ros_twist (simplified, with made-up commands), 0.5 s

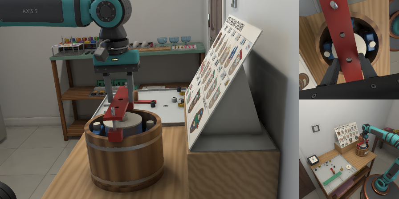R 545 92 1023, -1 1 -100, -96 -29 0, 44. Camera 930 -628 1284, -37 87 -32, 93 37 -7

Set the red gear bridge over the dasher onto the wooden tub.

twist: {linear: {x: 0.002, y: 0.001, z: -0.003}, angular: {x: 0.01, y: 0.00, z: -0.02}}
gripper: {position: 0.034}
